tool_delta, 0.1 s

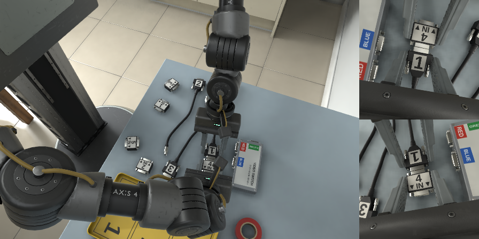R 57 697 247, 15 67 73, 98 0 -20, 39. L 67 697 293, -9 91 -41, -98 -1 21, 39. Camera 725, -3 87 49, 100 3 0

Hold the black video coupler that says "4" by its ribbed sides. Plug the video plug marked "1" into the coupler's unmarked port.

R501500500500500500485 L504500502500500500485
